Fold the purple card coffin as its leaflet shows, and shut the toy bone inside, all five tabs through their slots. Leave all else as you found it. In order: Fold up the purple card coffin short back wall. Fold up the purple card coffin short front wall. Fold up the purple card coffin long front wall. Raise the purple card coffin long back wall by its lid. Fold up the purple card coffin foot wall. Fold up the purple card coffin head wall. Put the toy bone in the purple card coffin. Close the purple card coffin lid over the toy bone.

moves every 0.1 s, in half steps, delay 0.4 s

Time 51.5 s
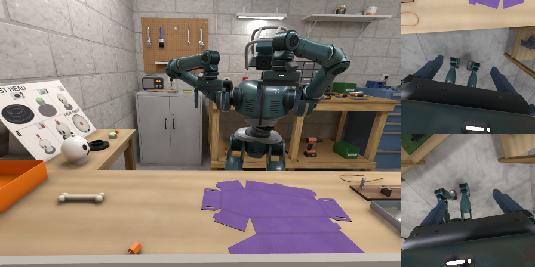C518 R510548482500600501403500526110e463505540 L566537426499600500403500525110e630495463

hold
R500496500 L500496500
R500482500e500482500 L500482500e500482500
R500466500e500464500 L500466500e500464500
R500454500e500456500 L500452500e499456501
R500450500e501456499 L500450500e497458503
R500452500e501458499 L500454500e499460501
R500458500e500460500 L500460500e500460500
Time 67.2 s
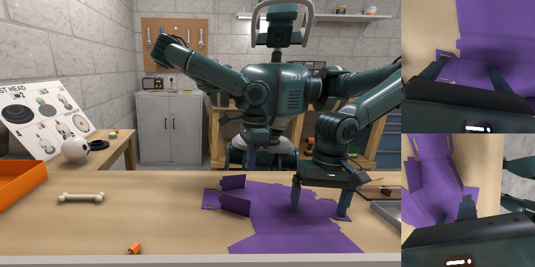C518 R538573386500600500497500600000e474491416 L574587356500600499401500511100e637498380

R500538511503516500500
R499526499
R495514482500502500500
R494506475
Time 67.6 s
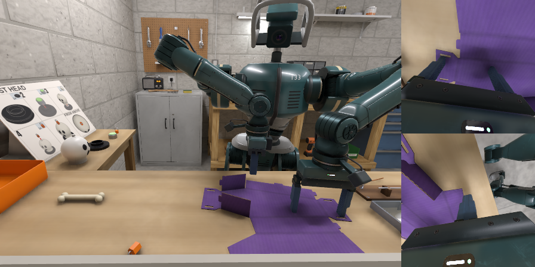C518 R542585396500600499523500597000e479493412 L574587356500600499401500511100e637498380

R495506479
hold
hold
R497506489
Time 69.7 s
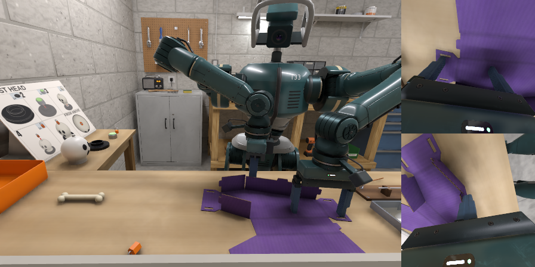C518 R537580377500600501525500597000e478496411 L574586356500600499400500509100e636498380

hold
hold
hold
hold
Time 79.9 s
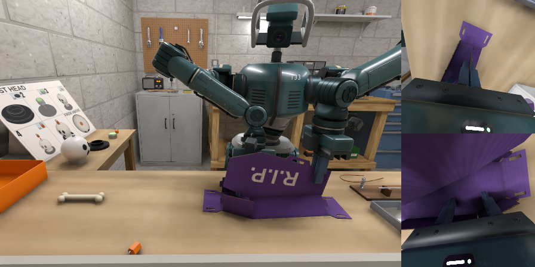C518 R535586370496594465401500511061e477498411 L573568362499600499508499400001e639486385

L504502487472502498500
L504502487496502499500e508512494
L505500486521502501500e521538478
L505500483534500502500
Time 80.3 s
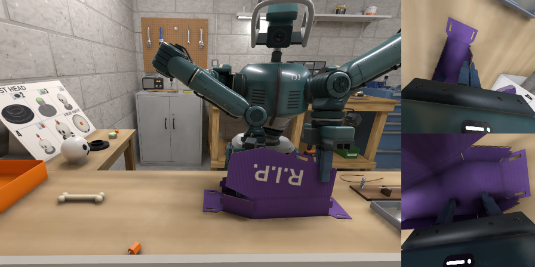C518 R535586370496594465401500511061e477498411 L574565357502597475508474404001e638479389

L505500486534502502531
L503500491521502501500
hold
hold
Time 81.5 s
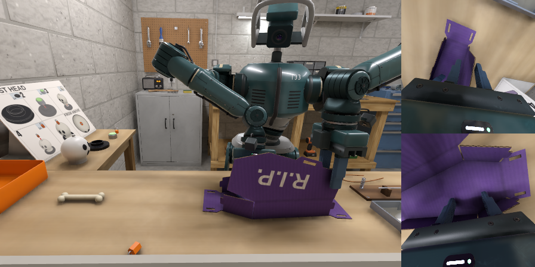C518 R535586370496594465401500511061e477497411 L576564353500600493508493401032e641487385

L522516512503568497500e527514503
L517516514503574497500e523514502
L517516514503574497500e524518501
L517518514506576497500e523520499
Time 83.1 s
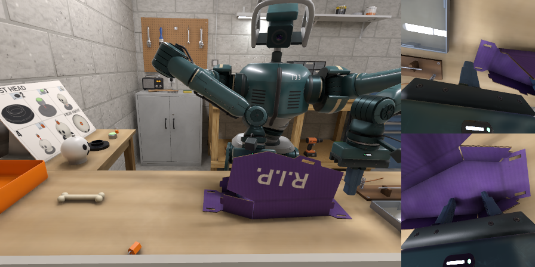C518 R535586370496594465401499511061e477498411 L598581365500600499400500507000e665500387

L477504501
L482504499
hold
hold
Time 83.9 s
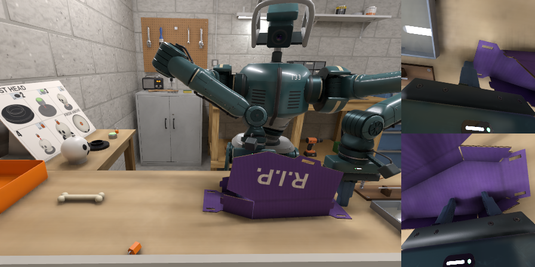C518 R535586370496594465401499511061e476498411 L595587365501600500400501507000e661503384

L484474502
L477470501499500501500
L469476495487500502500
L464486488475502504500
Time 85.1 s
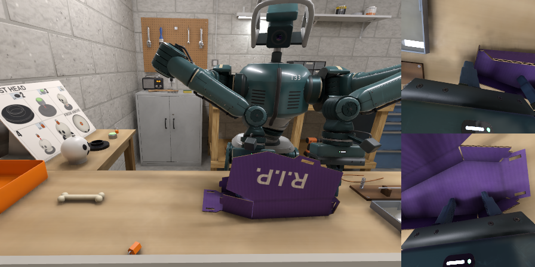C518 R535586370496594465401499511061e476498412 L586579363499598480400500505000e655496384

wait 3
L498502496
hold
L499502499
hold
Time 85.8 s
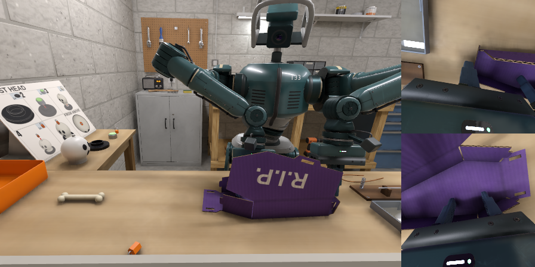C518 R535586370496594465401499511061e476498412 L586578363499598479400500505000e655496384

L493502499
L484502499
L480502498e477494495
L483502498
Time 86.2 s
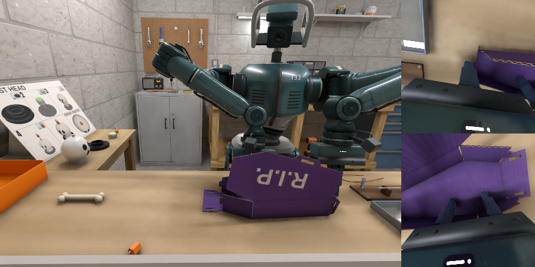C518 R535586370496594465401499511061e476498412 L586578363499598479400500505000e655496384

L489502498
L493502499
R499512501501500499500 L499492499
R500498500 L507474498
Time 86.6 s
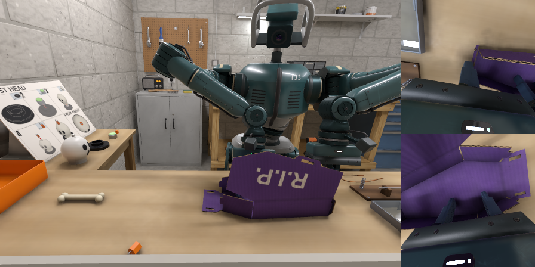C518 R535586370496594465401499511061e476498412 L583578363499598479400500505000e652495384

R500476500503500500460 L493460499
R501448501506500500460e496468516 L459464503503500500500
R487438502513498498460e487464526 L427480505504502498500
R465440500518498498460 L417500507504502498500
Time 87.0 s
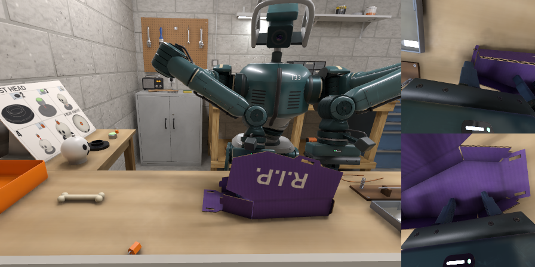C518 R535586370496594465401499511061e476497412 L583576363499598479400500505000e653494384

R439454498520498497460 L429522505503500500500
R419480495518496498500 L456546503
R406502492518496498500 L480558501501500501500
R402512493520498499500 L494558500
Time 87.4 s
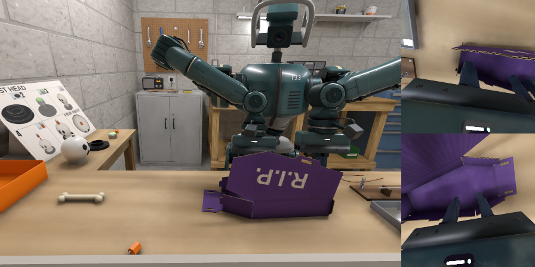C518 R533575370496596472400499510035e475492415 L573571363499598481400500506000e646492383

R408526496520498499500e470524524 L500548500e489518495
R418548497520498499500 L500532500
R438558499514498500500 L500518500
R462558500508498500500 L500514500
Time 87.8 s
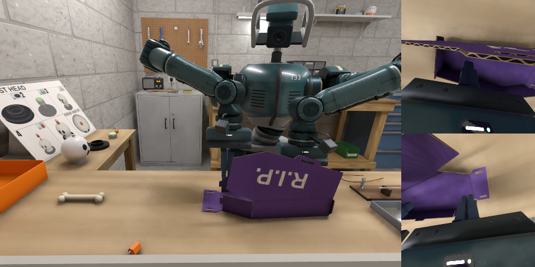C518 R512572369499599488400500508000e462496426 L564582364499599483400500506000e634499379

R483548498504498501500 L500516500
R494534497 L500518500
R507518498
R520508497
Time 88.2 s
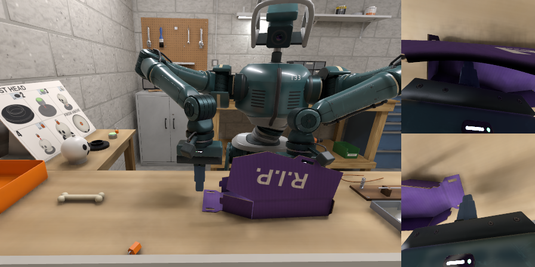C518 R499582369500600499400500506000e458501427 L564586364499598482400500506000e632500379

R525504496
hold
R507504498500500497500
hold
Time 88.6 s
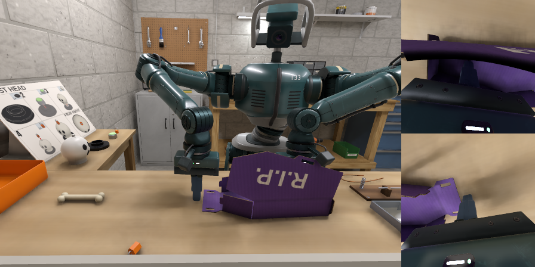C518 R498587369499600500400499506000e459504425 L564586364499598482400500506000e632500379

hold
R507500498
R507494498
R510486498
R513478498
R516472498e506482500
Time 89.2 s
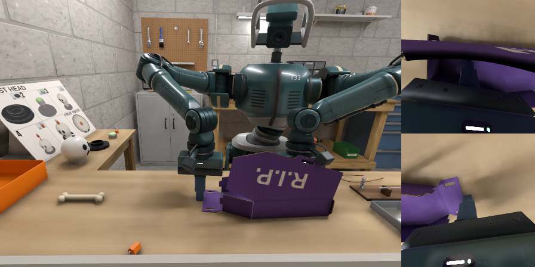C518 R500587368499600500400499506000e460504424 L564586364499598482400500506000e632501379

R521470498
R530476498
R535486498
R537496496
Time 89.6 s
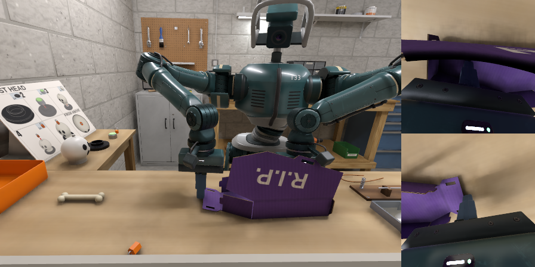C518 R501584368499600500400499506000e460502425 L564586364499598482400500506000e632500379

R532506498
R516504498
R504500498
hold
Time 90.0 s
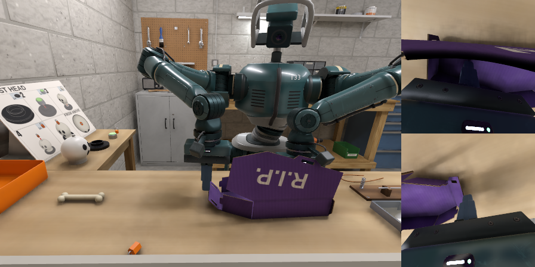C518 R506578368499600499400499506000e463499423 L564586364499598482400500506000e632500379

hold
hold
hold
hold
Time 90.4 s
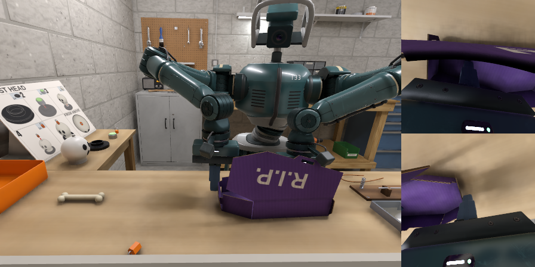C518 R509579368500600500400500506000e464499422 L564586364499598482400500506000e632500379

hold
R507502496
R515502495
R517502497
R513502498
R508502497
R501500499 L500514500
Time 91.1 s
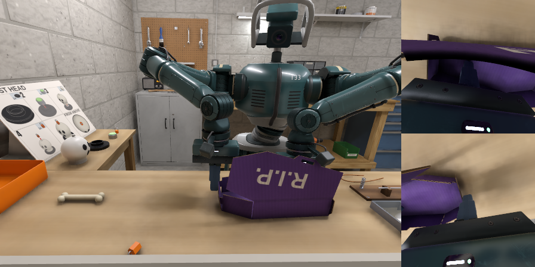C518 R510579368500600500400500506000e464499421 L564586364499598482400500506000e632500379

R479494499 L500502500
R448486500501504499540 L499486499500500500500
R416484498500522500540e466498539 L499458499
R401488497500538500540e466498542 L503436500
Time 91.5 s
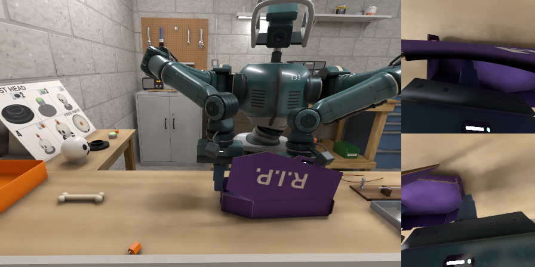C518 R512579367499600500400499506000e465499420 L564586364499598482400500506000e632500379

R394492496500546500540e467502543 L511432500500494503500
R392492495500550500540e467516541 L520436499503484508500
R392492495500550500533e469526536 L535456500506466517500
R392494495500550500500 L551478501509446525500
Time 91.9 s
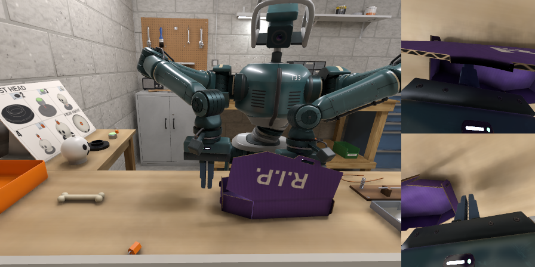C518 R499576367500600500401500517014e458499428 L564580364499598482400500506000e634496380

R395494495501548501500 L561492500509438531500
R394494493501548501500 L565494498511438532500
R395494495500548500500 L561496500511440529500
R395494495500548500500 L552496497508448527500e579512536
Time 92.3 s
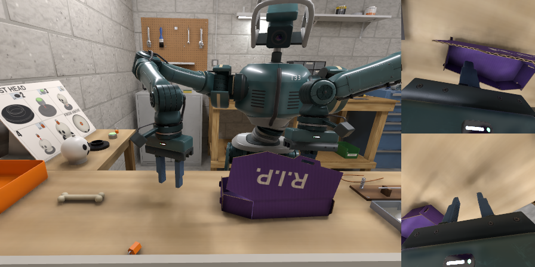C518 R475574366501600500414501552050e452503437 L570568364493599484401491487000e647493384

R394494493500550500500 L531498499505468515500
R394496493500550503500 L511500500
R397504493501552501500
R406516494500552500500
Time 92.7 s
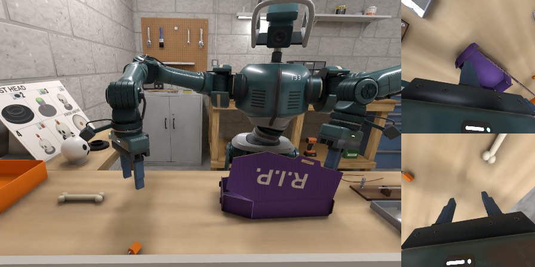C518 R455573365501600500436500576061e450505439 L582567364478597485419474447000e664495389

R442538495499546501500
R479554496499534501500
R497540497500518500500
R500514500500506500500
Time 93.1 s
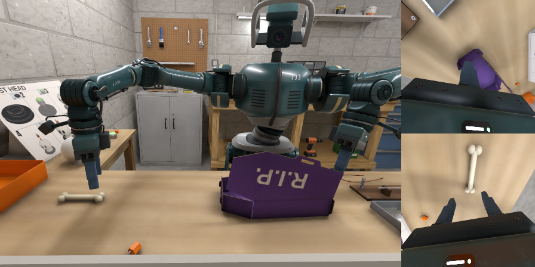C518 R429572364501600501475500597061e452509434 L586567364474595484429470436000e670496392

hold
hold
hold
hold
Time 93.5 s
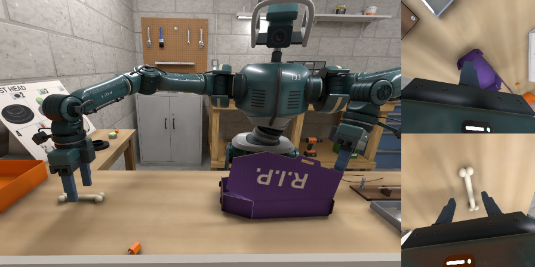C518 R423581364501600500496500600061e453513431 L586567364474595484429470436000e670496392

hold
R501500501 L500500503
hold
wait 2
R497512503500502500500 L501500499509488505500
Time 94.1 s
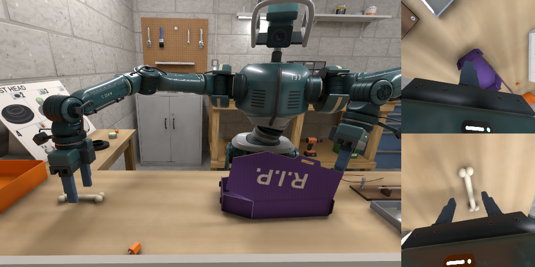C518 R424581364500600500496500600061e452513432 L586567364474595484429470436000e670496392

R495524506500504500500 L500502497517474511500
R493528507500506500500e499508501 L500504497522470515500
R492526506500504500460e501504499 L500506497523470513500
R494514503500502500460 L503506497522470512500
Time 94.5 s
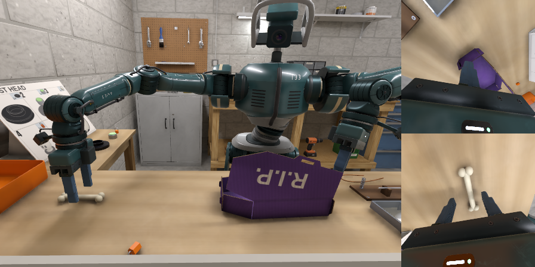C518 R424582364500600500496500600061e452513432 L586567364473595485432470433000e671496392

R499506501500502500460 L500504497522470512500
R500500500500500500460 L500504497520470514500
R500500500500500500464 L500502497520470514540
R500500500 L498502496522470512540
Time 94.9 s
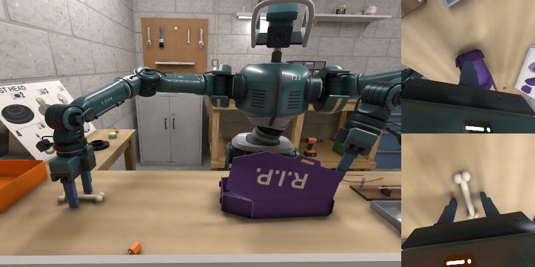C518 R422587365500600500499500600045e452515432 L586568363466594494452477415000e673500392

L500504494522472512540
L500504494520472514540e513510507
L500502497519472512540
L499500499511482505540
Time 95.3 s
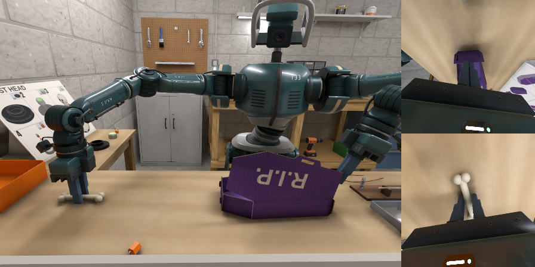C518 R422587365500600500500500600014e452515432 L586568362459591499472487405005e675502393

R500494500 L500500500504494501540
R500468500e496494510 L500500500500500500540
R503440500499500501500 L500500500500500500540
R518420501 L500500500500500500540
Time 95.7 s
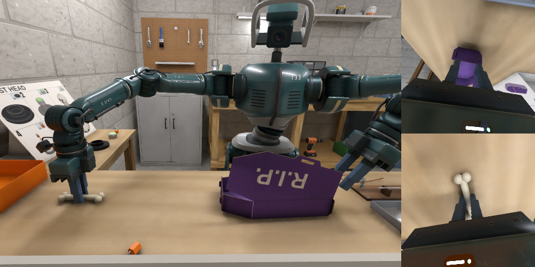C518 R422587365500600500500500600013e452515432 L586569361450587503493500400041e678505394

R540420502497502500500 L500504500500502500534
R569448502 L492518500
R595480504 L482530502
R605496505500502500500 L477538501
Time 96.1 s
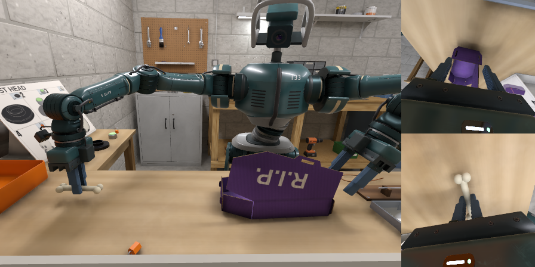C518 R424575365500600499500501600013e451511435 L586569361450587503495500400082e678505394

R605498505499502499500 L477540501
R606500504 L477540501
R606502504499502499500e506484497 L479536502499498501474
R606500504 L487522502
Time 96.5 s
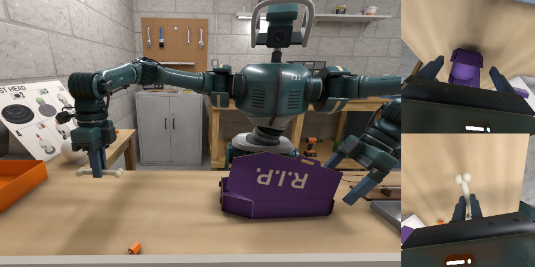C518 R440569366499600498501502600013e449506441 L583573362450587504494501400107e676506393

R608500505499500499500 L496506502
R606500504499500499500
R606502504499502499500
R606502504499502499500e524482465
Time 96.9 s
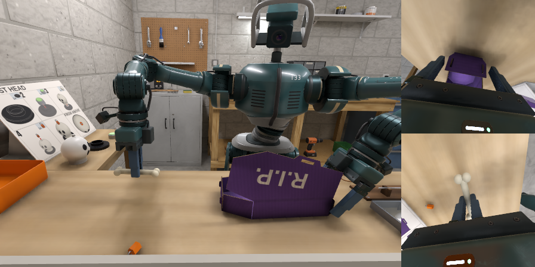C518 R466569367499600496503504600013e449503441 L579582362450587503494500400095e671510388

R605500505499502499500e530478462 L500500500500500500493
R605500505497502500500e534480458 L500500500500500500504
R606500504e540480455
R606500504499500499500
